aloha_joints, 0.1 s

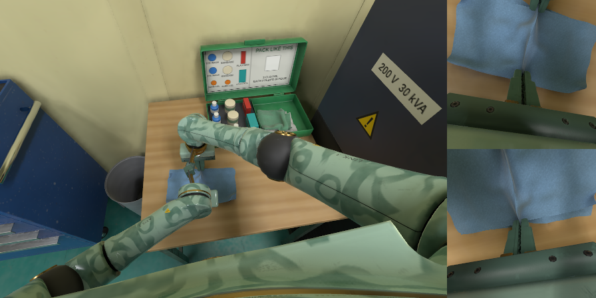R joints 55 -10 -76 30 80 -83 -108, 475 -4 27, -7 0 -100, 11 99 0, 2. L joints 21 11 -67 92 30 -94 89, 356 12 29, 38 -4 -93, -11 -99 0, 3. Torso joints 442. Base. Head -11 56. Camera 105 -14 687, 55 -11 -83, -20 -98 0
[0.372, 0.199, -1.164, 1.614, 0.522, -1.635, 1.550, 0.03, 0.957, -0.172, -1.319, 0.515, 1.394, -1.457, -1.893, 0.02, 0.442, 0.000, 0.000, 0.000, -0.199, 0.980]

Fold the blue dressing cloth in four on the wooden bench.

[0.381, 0.210, -1.157, 1.671, 0.565, -1.698, 1.563, 0.05, 0.960, -0.108, -1.315, 0.664, 1.412, -1.537, -1.788, 0.03, 0.442, 0.000, 0.000, 0.001, -0.198, 0.980]
